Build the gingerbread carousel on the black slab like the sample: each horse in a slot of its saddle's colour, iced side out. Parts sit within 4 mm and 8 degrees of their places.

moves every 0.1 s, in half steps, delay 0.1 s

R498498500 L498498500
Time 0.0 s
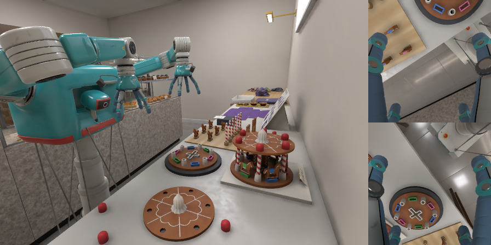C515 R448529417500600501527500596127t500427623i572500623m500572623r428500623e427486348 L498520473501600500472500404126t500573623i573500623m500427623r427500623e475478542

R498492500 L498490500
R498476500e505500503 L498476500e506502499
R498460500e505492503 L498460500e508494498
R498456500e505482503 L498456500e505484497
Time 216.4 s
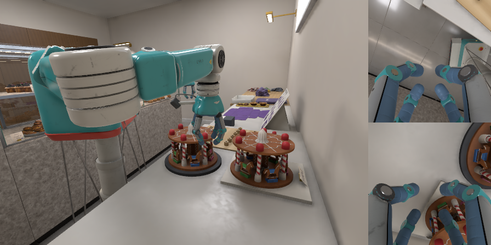C515 R515545372499600507570495571041t500473623i527500623m500527623r473500623e472500313 L506538565500600500574500433025t500519623i520500623m500480623r481500623e438466583

R530514400
R530514400496502499500
R530514400496502499500
R532514399496502499500
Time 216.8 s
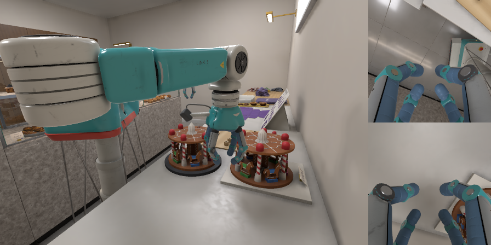C515 R522548351499600504571497570041t500473623i527500623m500527623r473500623e464498306 L506538565500600500574500433025t500519623i520500623m500480623r481500623e438466583

R532516399494502499500
R530516400
R530514400496500499500
R530514400
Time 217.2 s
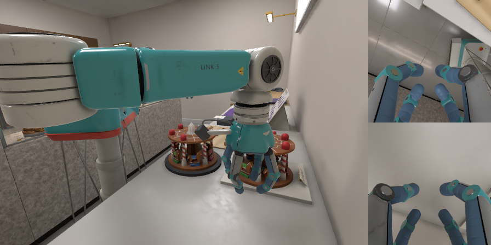C515 R530552329500600502572499570041t500473623i527500623m500527623r473500623e461498305 L506538565500600500574500433025t500519623i520500623m500480623r481500623e438466583

R528518407
R522520430498502500500
R513520454
R506512478498500498500
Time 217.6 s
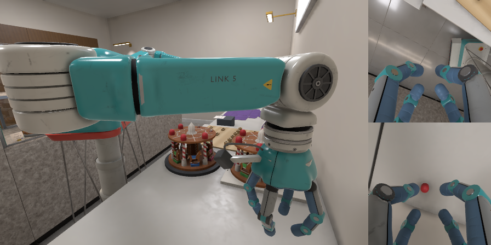C515 R535557312499600501572500569041t500473623i527500623m500527623r473500623e463500306 L506538565500600500574500433025t500519623i520500623m500480623r481500623e438466583

hold
hold
R498496500
R500500500
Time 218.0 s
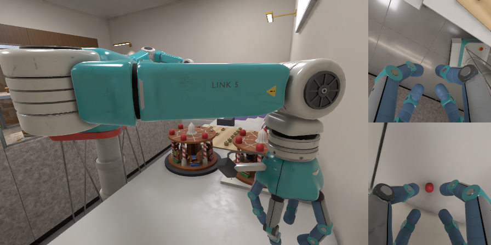C515 R536558310500600500572500569041t500473623i527500623m500527623r473500623e463500306 L506538565500600500574500433025t500519623i520500623m500480623r481500623e438466583

R508518500
R518538500
R526554497
R530562498e535528532
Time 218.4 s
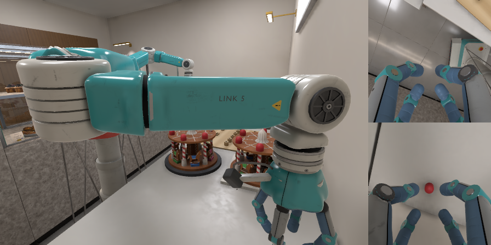C515 R539564310500600500572500569041t500473623i527500623m500527623r473500623e465503308 L506538565500600500574500433025t500519623i520500623m500480623r481500623e438466583

R532568497
R530566498
R520560500
R512550500
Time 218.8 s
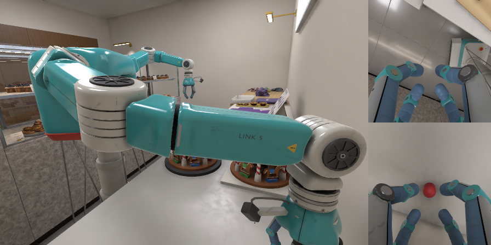C515 R545579310500600500572500569041t500473623i527500623m500527623r473500623e474510316 L506538565500600500574500433025t500519623i520500623m500480623r481500623e438466583

R506538499
R502528498
R500514498
R498504500
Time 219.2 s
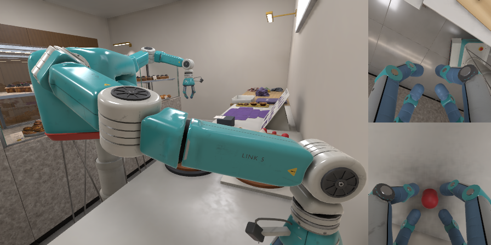C515 R547587310500600500572500569041t500473623i527500623m500527623r473500623e477515322 L506538565500600500574500433025t500519623i520500623m500480623r481500623e438466583

hold
hold
Rt500503500i496500500m500497500r505500500
Rt500504500i495500500m500496500
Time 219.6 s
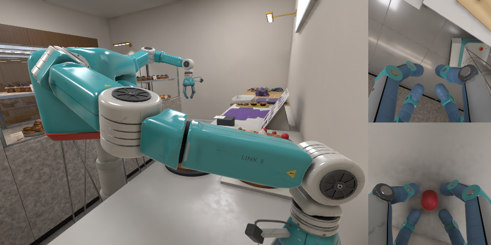C515 R547588310500600500572500569041t500473623i527500623m500527623r473500623e477515322 L506538565500600500574500433025t500519623i520500623m500480623r481500623e438466583

Rt500504500i495500500r505500500
Rt500504500i495500500m500496500r506500500
Rt500504500i495500500m500496500r506500500
Rt500504500i495500500m500496500r506500500
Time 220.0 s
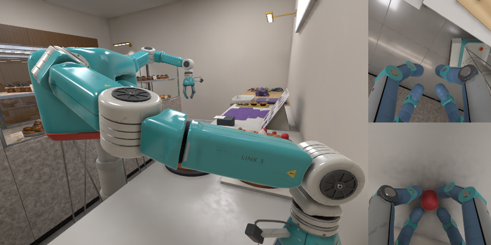C515 R547588310500600500572500569032t500478623i521500623m500522623r479500623e477515322 L506538565500600500574500433025t500519623i520500623m500480623r481500623e438466583

Rt500504500i495500500m500496500r506500500
Rt500504501i495500500m500496501r506500500
Rt500504500m500496500r504500499
Rt500505500i499500499m500495500r501500499
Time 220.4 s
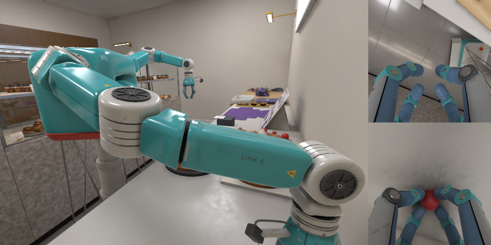C515 R547588310500600500572500569023t500483623i517500624m500518623r484500624e477515322 L506538565500600500574500433025t500519623i520500623m500480623r481500623e438466583

Rt500500499m500494500
Rt500502499i495500498m500497499r506500498
Rt500506497i489500496m500492496r511500495
Rt500510495i485500493m500488493r516500493
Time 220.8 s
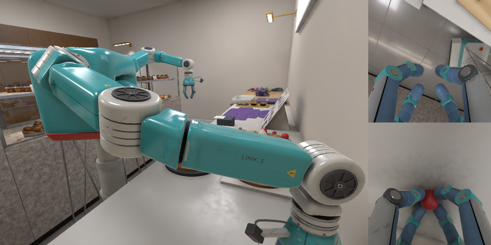C515 R547588310500600500572500569020t500483623i517500624m500516624r484500624e477515322 L506538565500600500574500433025t500519623i520500623m500480623r481500623e438466583

R498494500t500511495i484500493m500487493r516500492
R498480502
R497464507t500509496
R494456530
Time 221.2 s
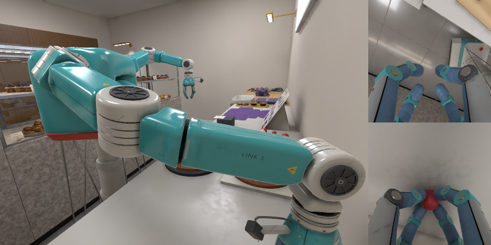C515 R547585310500600500572500569018t500484623i516500624m500515623r485500623e477514321 L506538565500600500574500433025t500519623i520500623m500480623r481500623e438466583

R487456556
R484454579
R482448593500498500500e486476480
R482446600
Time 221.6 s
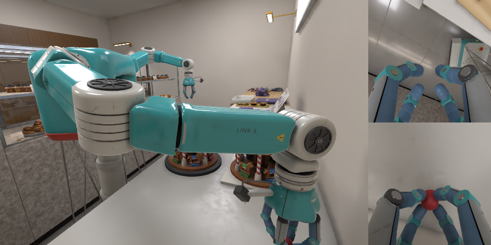C515 R544576323500600500572500569018t500484623i516500624m500515623r485500623e473511316 L506538565500600500574500433025t500519623i520500623m500480623r481500623e438466583

R479446598502498502500
R481446598502498502500
R483446597
R482446600500496500500
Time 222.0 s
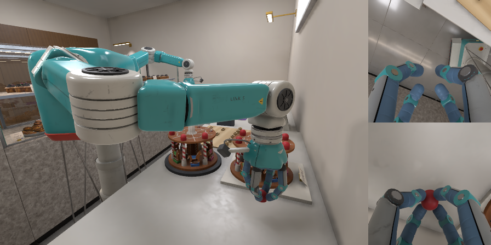C515 R540564344500600500571500571018t500484623i516500624m500515623r485500623e473507315 L506538565500600500574500433025t500519623i520500623m500480623r481500623e438466583

R482446600
R482448600502498502500
R482448600502498502500
R482452600e537486539
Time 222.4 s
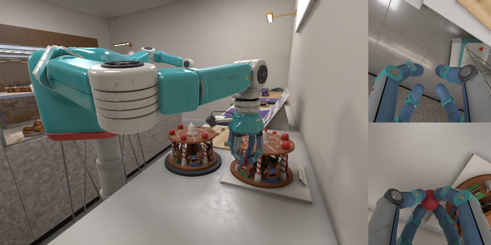C515 R537553365499600500569500572018t500484623i516500624m500515623r485500623e478505319 L506538565500600500574500433025t500519623i520500623m500480623r481500623e438466583

R482458602500496500500e538488545
R481468606i485499493r515499493e540494553
R479474608
R479482608502498500500i485499493r515499493
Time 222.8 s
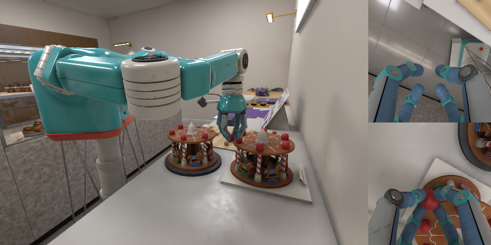C515 R533546387499600500568500573018t500484623i516500624m500515623r485500624e486502329 L506538565500600500574500433025t500519623i520500623m500480623r481500623e438466583

R479490608i485499492r515499492
R480494610500496500500i485499492r515499492
R482494610i485499492r515499492
R481496608502498500500i485499493r515499493
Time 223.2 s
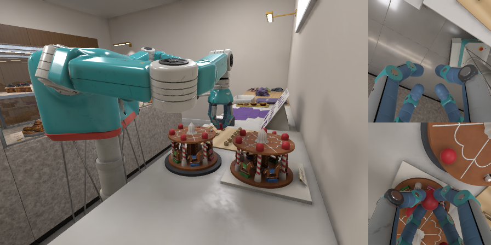C515 R528544411499600500566500575018t500484623i516500623m500515623r485500624e494503345 L506538565500600500574500433025t500519623i520500623m500480623r481500623e438466583

R480500602i485499493r515499493
R484506579i485498493r515498493
R489510553i485498492r515498492
R495508526i485498492r515498492
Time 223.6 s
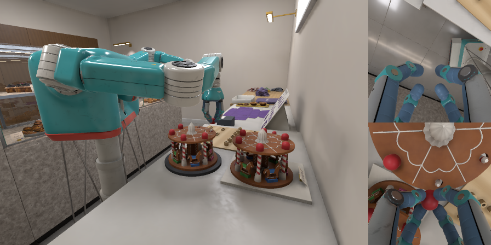C515 R525545430499600501566500575018t500484623i516500624m500515623r485500624e499504362 L506538566500600500574500433025t500519623i520500623m500480623r481500623e438466583

Ri485498492r515498492
Ri485498493r515498492
Ri485498493r515498492
R498498500i485498493r515498492
R496510501498500500500i485498493r515498493
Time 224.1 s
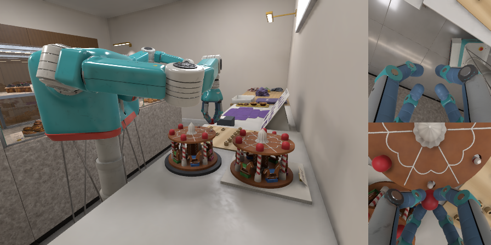C515 R525546432499600501566500575018t500484623i516500624m500515623r485500624e499504365 L506538565500600500574500433025t500519623i520500623m500480623r481500623e438466583

R492522502496500499500i485498493r515498493
R494522501i485498493m500487493r515498493
R496516501i485498493r515498492
R498512498i485498493r515498492
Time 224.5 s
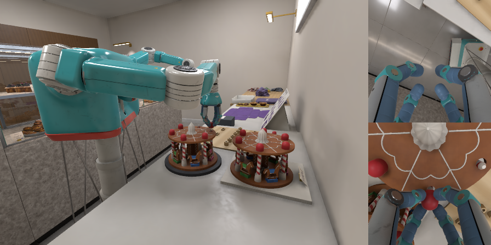C515 R524550432500600499566501575018t500484623i516500624m500515623r485500624e499506365 L506538565500600500574500433025t500519623i520500623m500480623r481500623e438466583

R500510498i485498492r515498492
R500508498i485498493r515498493
R498506500i485498493r515498493
Rt500510495i485498493r515498492
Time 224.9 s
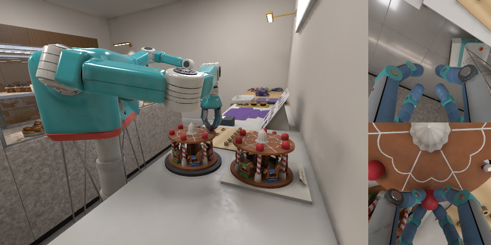C515 R524553432500600499566501575018t500484623i516500624m500515623r485500624e498508365 L506538565500600500574500433025t500519623i520500623m500480623r481500623e438466583

R498500500i485498493r515498492
Ri485498493r515498492
Ri485498493r515498493
Rt500507497i489498495m500491496r511498495
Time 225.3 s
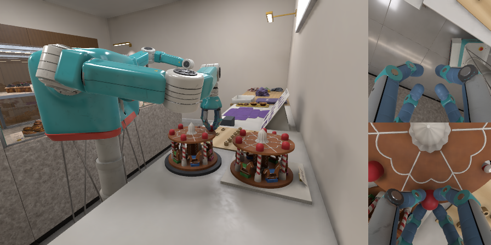C515 R524553432500600499566501575018t500484623i516500624m500515623r485500624e498508365 L506538565500600500574500433025t500519623i520500623m500480623r481500623e438466583

R498500500t500502499i496499499m500497499r504499499
R498502500t500499500i501500500m500501500r499500500
R498502500t500498500i502500500m500502500r498500500
Rt500497499i503500499m500503499r497500499
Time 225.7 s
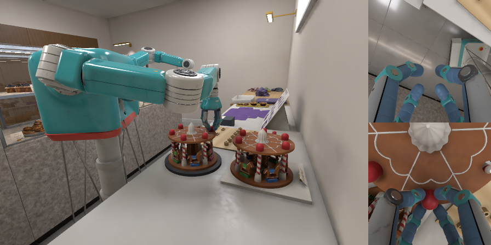C515 R524554432500600499566501575021t500483623i518500624m500517624r484500624e498508365 L506538565500600500574500433025t500519623i520500623m500480623r481500623e438466583

Rt500496499i504500499m500504499r496500499
Rt500491500i509500499m500509500r489500499
Ri508500500r491500500
R498494498r493500500
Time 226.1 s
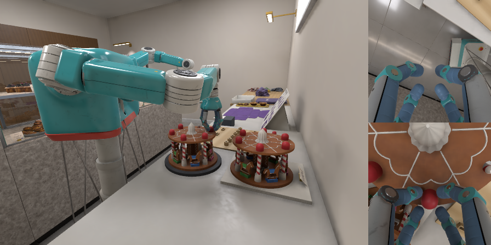C515 R524554432500600499566501575033t500476623i523500623m500522623r478500623e498509365 L506538565500600500574500433025t500519623i520500623m500480623r481500623e438466583

R498482498
R498466500i501500500
R498452500e506468501
R500444500e508452498
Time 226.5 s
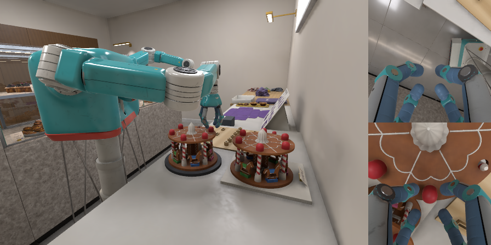C515 R524549432500600499566501575040t500473623i527500623m500526623r473500623e498507365 L506538565500600500574500433025t500519623i520500623m500480623r481500623e438466583

R500444500e505450497
R498452500e504460499
R498472498
R498490498
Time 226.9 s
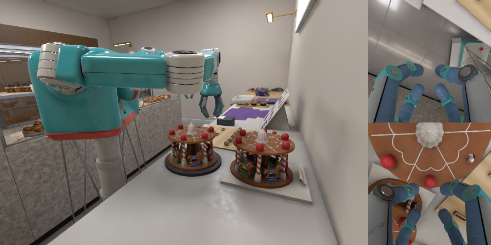C515 R524539432500600499566501575040t500473623i527500623m500526623r473500623e500497365 L506538565500600500574500433025t500519623i520500623m500480623r481500623e438466583

hold
hold
hold
B500500493
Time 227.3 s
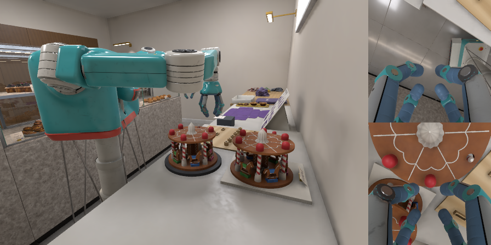C515 R524539432500600499566501575040t500473623i527500623m500526623r473500623e500497365 L506538565500600500574500433025t500519623i520500623m500480623r481500623e438466583

B500500481
L500498498 B500500465
B499499452
R499498496 L502498498 B499497443
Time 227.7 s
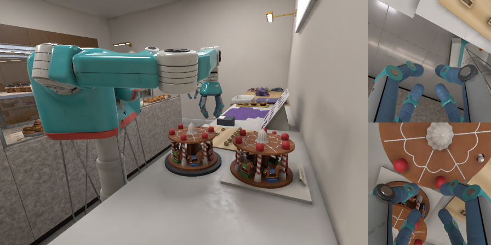C515 R523539425500600499571501571040t500473623i527500623m500526623r473500623e496497361 L514538559500600500570500428025t500519623i520500623m500480623r481500623e445466582

B499496435
L502498498 B500494428
B500492425
R500498498 B499490426
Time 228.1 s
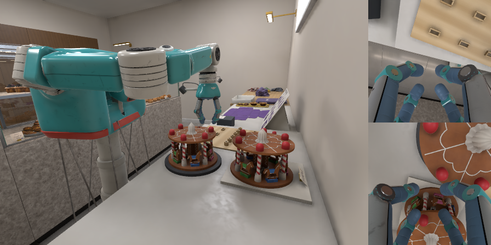C515 R517539405500600499583501555040t500473623i527500623m500526623r473500623e480497348 L536538538500600500554500416025t500519623i520500623m500480623r481500623e470466574

B499487431
B499485437
B498482448
B497480458
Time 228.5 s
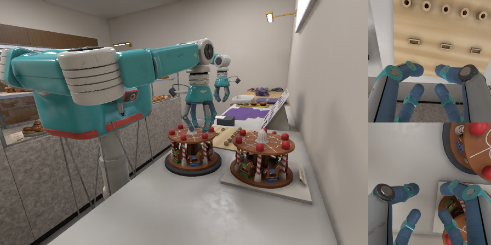C515 R509539385499600499593501537040t500473623i527500623m500526623r473500623e459497337 L554538512500600500536500407025t500519623i520500623m500480623r481500623e499466560

B497479466
R498496502 L496496503 B498477478
L496496503 B498476488
R498496502 B498475490
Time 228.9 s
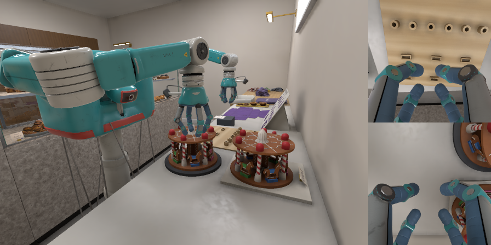C515 R505539379499600500595501530040t500473623i527500623m500526623r473500623e450497334 L559538502500600500529500404025t500519623i520500623m500480623r481500623e510466553

B498475483
B498475472
L500498498 B498474461
B498473452
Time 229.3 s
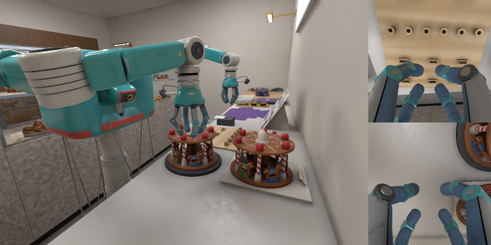C515 R501539376499600499597501526040t500473623i527500623m500526623r473500623e445497334 L561538497500600500525500403025t500519623i520500623m500480623r481500623e512466550

L500498498 B498472445
B498471438
R498498498 B498470430
L500498498 B499468423
